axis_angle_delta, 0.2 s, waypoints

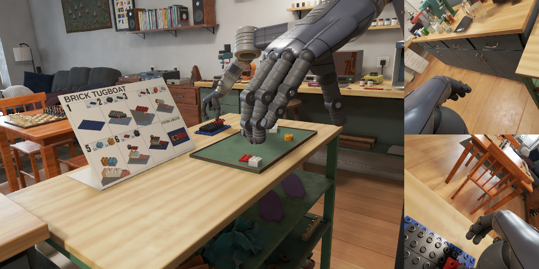R 334 -769 48, 0 0 -100, 62 -78 0, 42, tips 15 19 124, 23 75 125, 6 76 125, -10 40 66, -21 39 60. L 535 284 296, 0 0 -100, -100 0 0, 96, tips 15 12 123, 21 -106 124, 4 -106 125, -13 -107 122, -28 -104 102. Base. Camera 731 606 396, -23 -93 -29, -96 26 -6

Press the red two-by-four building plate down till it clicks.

right position: -0.1 0.2 -1.8; rotation: -0.02 0.12 0.99 0.7; gripper: 4.2; thumb: 0.0 -0.1 0.0; index: 0.0 0.0 0.1; middle: 0.0 -0.1 0.0; ring: 0.0 0.0 0.0; little: 0.1 0.0 0.0
left position: 0.0 0.2 0.0
base: 0.0 0.0 0.0
